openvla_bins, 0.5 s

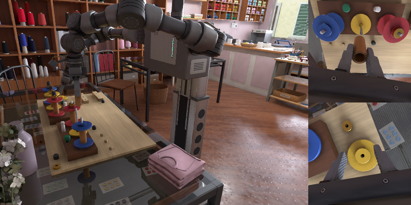R -644 -76 1448, -47 87 15, -35 -35 87, 56. L -333 -44 922, -4 93 36, -32 -35 88, 26. Base. Camera 548, 4 -93 -36

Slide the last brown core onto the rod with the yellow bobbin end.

128 128 128 128 128 128 130 119 154 136 128 128 128 0 128 128 128
